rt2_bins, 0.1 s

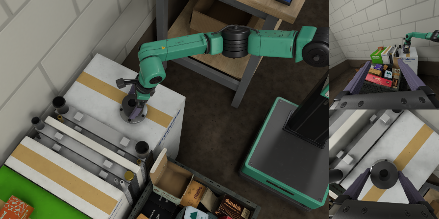R 399 -667 756, 20 -28 -94, -82 -57 0, 80. L 414 99 1013, 40 -91 -11, -92 -39 -11, 80. Camera 819 -305 1878, -37 -20 -91, -49 87 1

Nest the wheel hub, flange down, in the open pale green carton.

0 128 128 127 128 128 128 0 128 128 128 128 128 128 0
